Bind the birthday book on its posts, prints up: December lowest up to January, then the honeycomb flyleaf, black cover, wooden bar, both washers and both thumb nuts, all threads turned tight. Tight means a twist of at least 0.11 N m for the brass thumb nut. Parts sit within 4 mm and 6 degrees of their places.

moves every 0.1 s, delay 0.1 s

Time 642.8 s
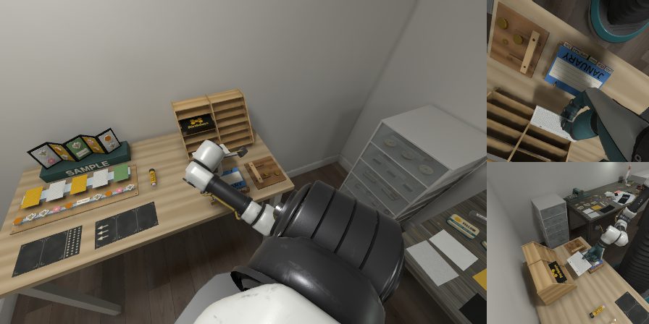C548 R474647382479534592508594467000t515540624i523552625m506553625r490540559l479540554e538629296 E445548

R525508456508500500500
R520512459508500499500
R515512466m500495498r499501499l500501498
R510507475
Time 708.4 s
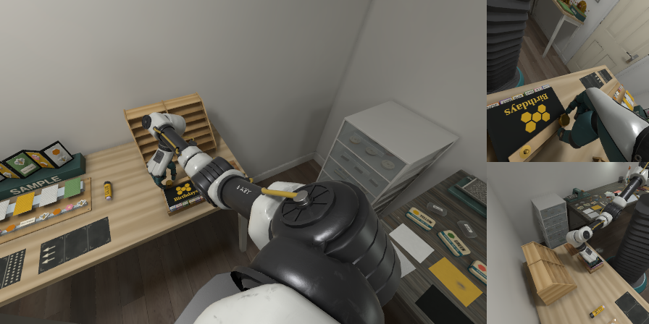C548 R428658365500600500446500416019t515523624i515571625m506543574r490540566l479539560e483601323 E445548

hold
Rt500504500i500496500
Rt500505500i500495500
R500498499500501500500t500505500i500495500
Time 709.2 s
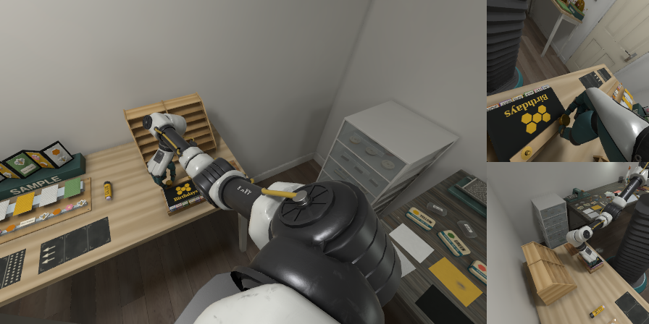C548 R428658365501600500442500419010t515528625i515564626m506543574r490540566l479539560e485604322 E445548

R501499499500536500500t502513496i502487496m500500497r500500497l500500498
R501498499500546500500t503520494i503482494l501500497
R501498498500553500500m500500497r500500497l501501497
R501498498500556500500i502482494m500500497r500500497
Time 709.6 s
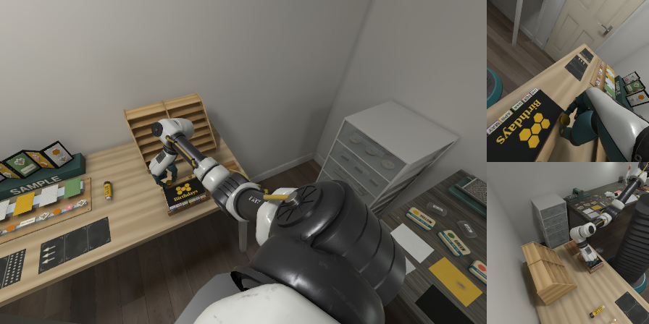C548 R428658365501600500409501458008t515530624i516563625m506544571r490540563l479539557e500617315 E445548

R501498498500557500500m500500497l501501498
R500498498501557500500m500500497r500500497l500500498
R500498498501557500500
R500498498501558500500m500500497r500501497l500500498
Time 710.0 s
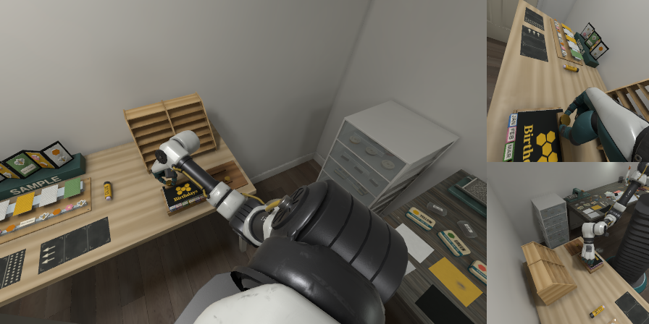C548 R428658365501600499405501532008t515530624i515563625m506544568r490540560l479540555e504626301 E445548

R500498498501558500500
R500498498501558499500m500500497r500501497l500501498
R500498498500557499500
R500498498500557499500m500501498r500501498
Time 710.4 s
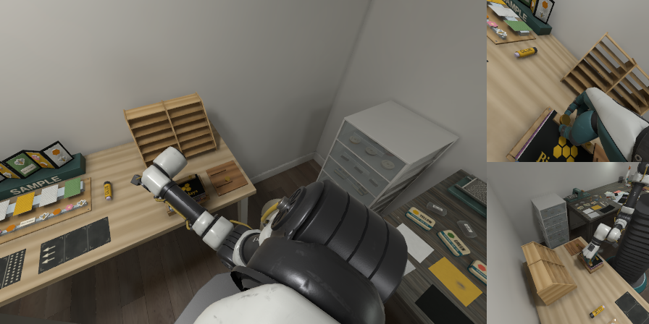C548 R428658365499600499464501593008t515530624i515563625m507544565r490541557l478541552e493628288 E445548

R500498498500557499500m500501498l500501499
R499498498500558498500
R499498498500558498500
R499498498500558499500
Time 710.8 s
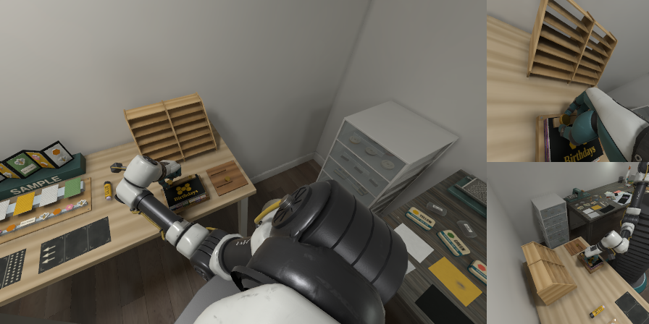C548 R428658365499600499531501595009t515530624i515563625m507545563r490542556l478541551e478620288 E445548

R499497498500555499500
R499497498499552499500
R500497498499542499500
R500497497499524499500
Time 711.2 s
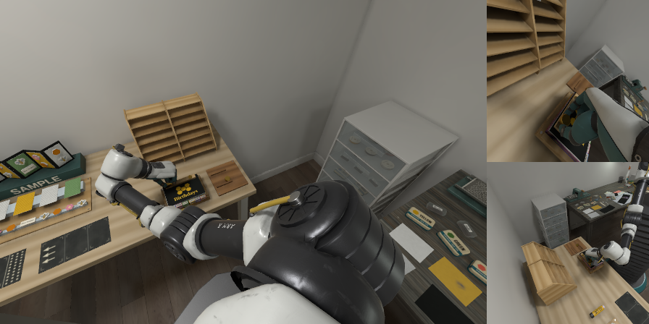C548 R428658365499600500586501550009t515530624i515563625m507545563r490542556l478542551e465605299 E445548

hold
hold
R500497498500500500500
hold
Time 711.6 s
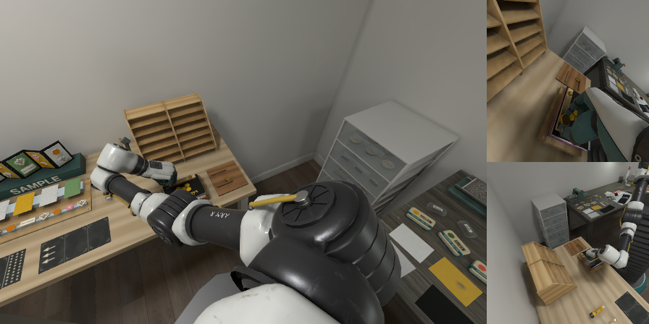C548 R428658364499600500592500538009t516530624i515563625m507545563r490542556l478542551e464603300 E445548

Rt501515496i503484495r500501500
R500498498500497500500t500506498i501493498
R500498498500492500500t500499500i500501500r500499500
R500498498500481500500t500497500i500503500r500499500
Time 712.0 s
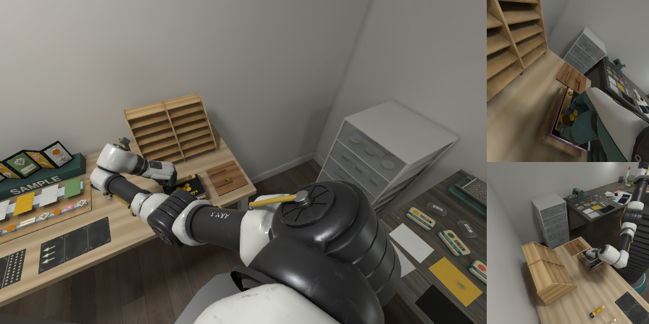C548 R428658364500600500591500542010t516529624i515564626m507545563r490542556l478542551e465604299 E445548

R501498499500469500500t500495500i500504500
R501498499500458500500t500494500i500505500m500499504r500500503l500499503
R501498499500449500500t500496500m500498507r500499503
R501498499500445500500i500502500m500498508r500499507l501498506
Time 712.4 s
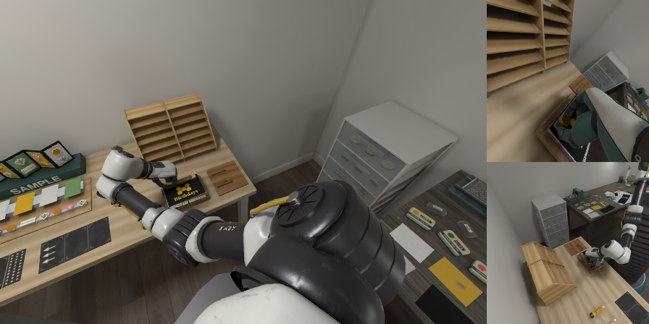C548 R428658365499600499557501582018t516524624i515570626m507543566r490541558l478541553e474616291 E445548

R502499499500444500500m500500506
R501498499501445500500m500500502l500500503
R500498499501445500500m500500502r500500502l500500502
R500498499500445500500m500500502r500500502l500500502
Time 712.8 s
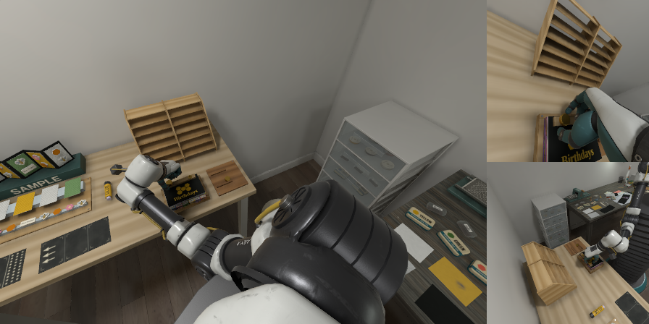C548 R428658365500600499486501599018t516523624i515570626m507543572r490541564l478540558e488626286 E445548

R500498499500444501500
R500498499500444501500r500500502
R500498499500444500500m500501501
R500499499500444500500
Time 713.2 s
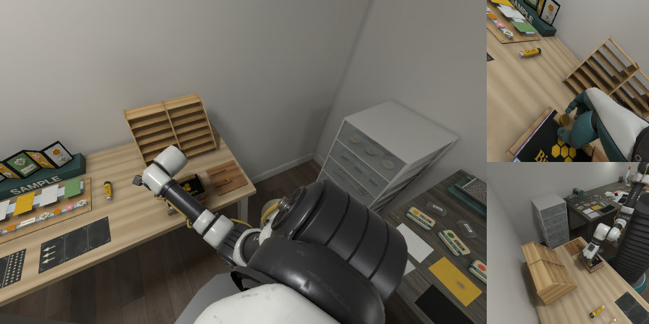C548 R428658365501600500422501562018t516523624i515570626m507543573r490540566l478539559e501628295 E445548

R499498499499444500500
R500498499499444500500
R500498499499444500500
R500498500499445500500
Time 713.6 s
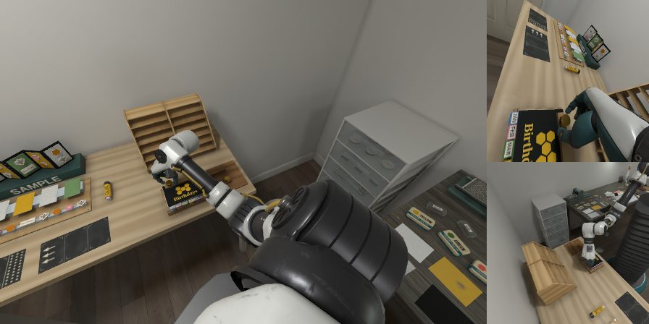C548 R428658365501600501400501492019t516523624i515570626m507543574r490540566l478539559e504621311 E445548

R500498500499444500500
R500497499499448500500
R500497498499454500500
R500497498500461500500
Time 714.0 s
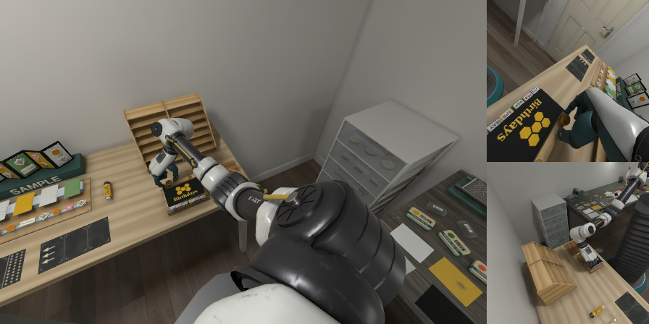C548 R428658365501600500429501430019t516523624i515570626m507543574r490540566l478539559e490608321 E445548

R500497497500475500500
hold
hold
hold
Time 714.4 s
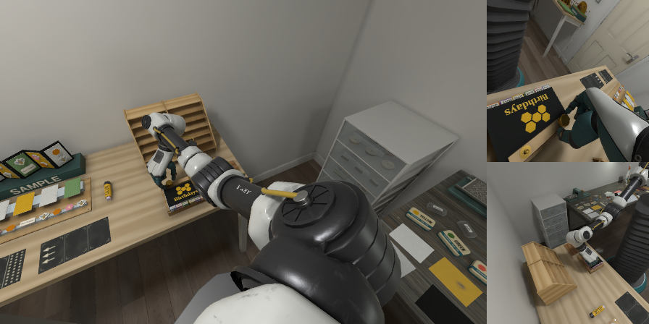C548 R428658365500600500446500416019t516523624i515570626m507543574r490540566l478539559e483601323 E445548

hold
hold
Rt500504500i500494500
R500498498500501500500
R501498498500503500500t499504500i500494500
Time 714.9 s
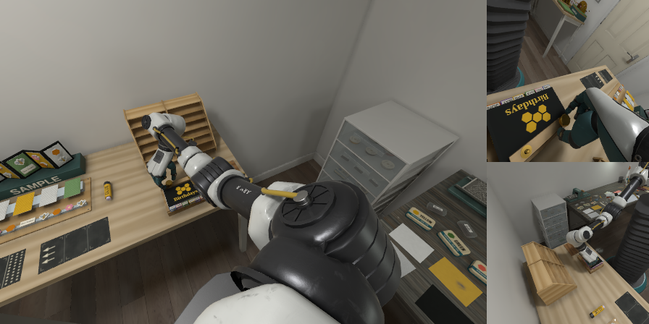C548 R428658364501600500446500416014t516526624i515566626m507543574r490540566l478539559e483601323 E445548

R501498499500506500500t499504500i500494500
R501498499500515500500i500498499
R500498499500525500500t501502499i501494498
R501499499500538500500t501509497i502488496m500500498r500500498l501500498
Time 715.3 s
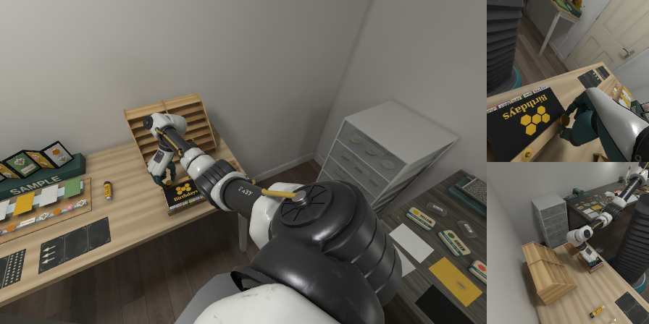C548 R428658365501600500435500424011t514528625i515564626m507544574r490540566l478539559e489607321 E445548

R501499499501548500500t503516495i503482494m500500497r500500497
R501498498501554500500t503518495i503482494m500500497l501500497
R501498498500556500500t503517495m500500497r500500497
R501498498500557501500m500500497r500500497l500500498
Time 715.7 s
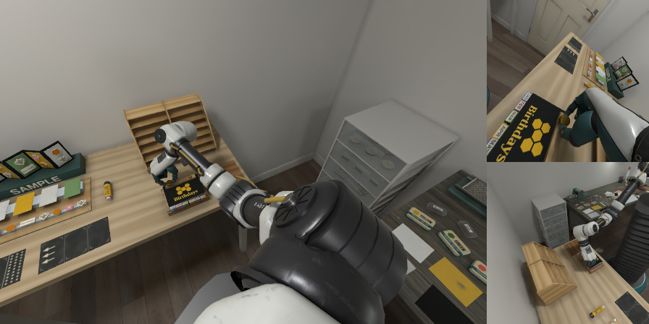C548 R428658365501600500402501479009t514529624i516562625m507544571r491540564l479539557e503620312 E445548

R500498498501558501500m500500497l500500498
R500498498501558500500m500500497r499500497l500500498
R500498498500557499500
R500498498500557499500t505516495m500500497r500500497l500501498
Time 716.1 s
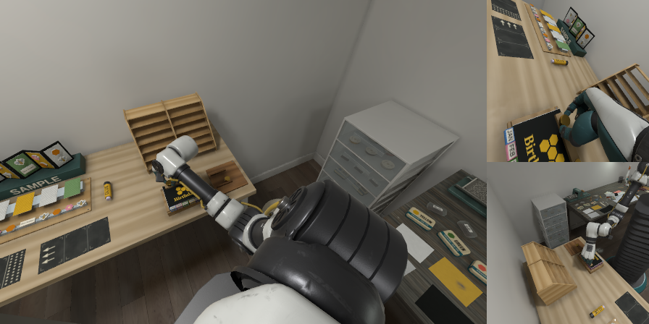C548 R428658365500600499416500554009t513529624i516562625m507544567r490540560l479540554e502628296 E445548

R500498498501558499500
R500498497501558499500m500500497r500501498l500501498
R499498497501557499500
R499498497500557499500
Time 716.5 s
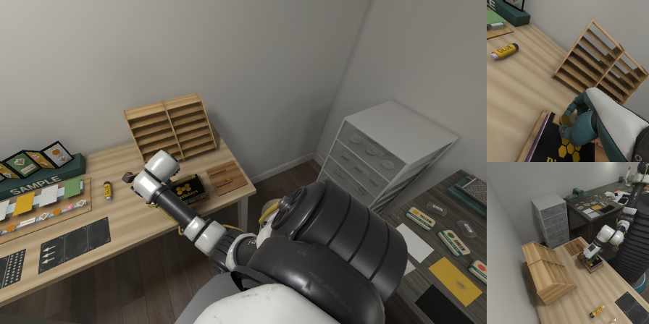C548 R429658365499600499487501599009t515530624i516562625m507544564r490541557l478541552e489626286 E445548

R499498497500558499500m500501499r500501499l500501499
R499498497500558499500
R498497498500557498500
R498497498499554499500r499501499
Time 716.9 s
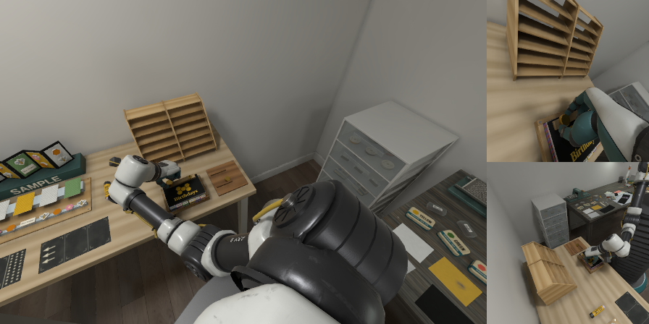C548 R428658365499600500560501580009t515529624i516562625m507545563r490542557l478542551e474616291 E445548

R498497498499551499500
R499497498499539499500
R499497498499521499500
hold
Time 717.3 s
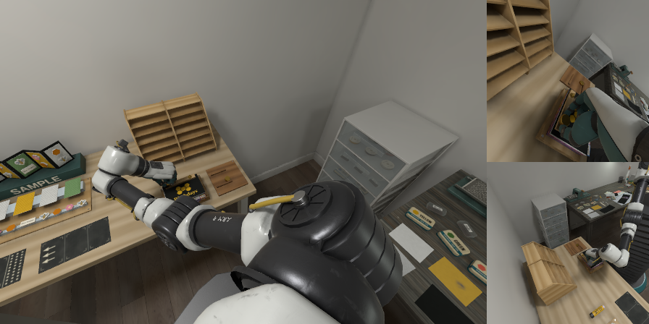C548 R428658365500600500592500538009t515530624i516562625m507545563r489542556l478542551e464602300 E445548

hold
hold
R499497498500496500500t503512497i501487496r500501500
R499497498500490500500t500504499i500496499r500501500
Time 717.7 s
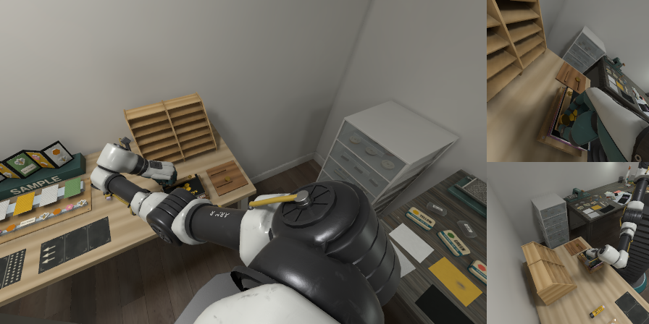C548 R428658365500600500592500538009t516529624i516562625m507545563r489542556l478542551e464603300 E445548

R500497498500478500500t499499500i500501500r500499500
R500498498500466500500t500497500i501503500r500499500
R500498498500455500500t500495500i501503500
R501498498500448500500
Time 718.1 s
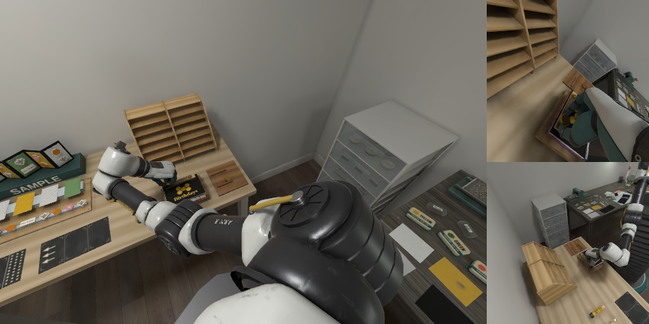C548 R428658365499600500575501566013t515527624i516566626m507545563r490542556l478542551e471613293 E445548

R501498499500445500500t500498500
R501499500500444500500
R501498500501444500500
R501498499501444500500i500502500m500499503r500499502l500499501
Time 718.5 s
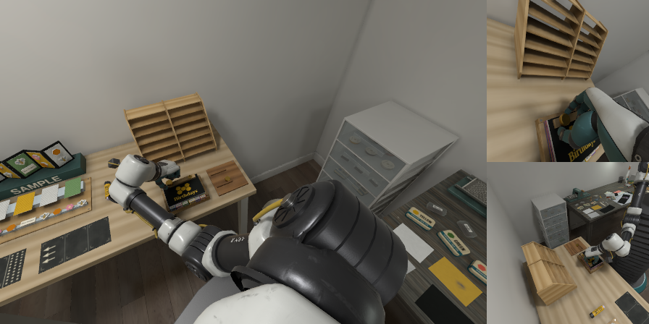C548 R428658365500600499510501600017t515524624i516568626m507545563r490542556l478542551e486625286 E445548

R500498499500445500500m500499504r500500503l500500502
R500498499500444500500i499502500m500499507r500499503l500499503
R500499499500444501500t500499501m499500506
R500499499500444501500m499500506r500499506l501498505
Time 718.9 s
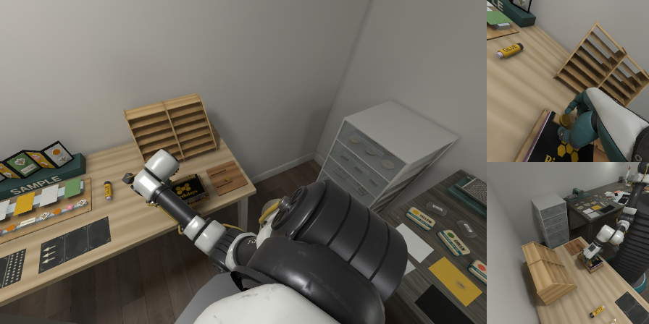C548 R428658365501600500439501579017t515524624i516570626m507544569r490541559l478541553e499628293 E445548

R500499499499444500500m500500502
R500498499499445500500m500500502l501499504
R500498499499444500500m500500502r500500502
R500498499499444500500l501500502
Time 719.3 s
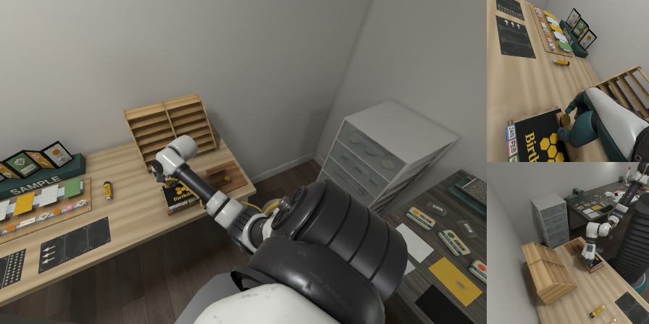C548 R428658365501600500401501516018t515523625i515570626m506543572r490540565l478539558e505623308 E445548

R499497499499444500500r500500501
R499498499499445500500
R500497499499450500500
R500497499499456500500
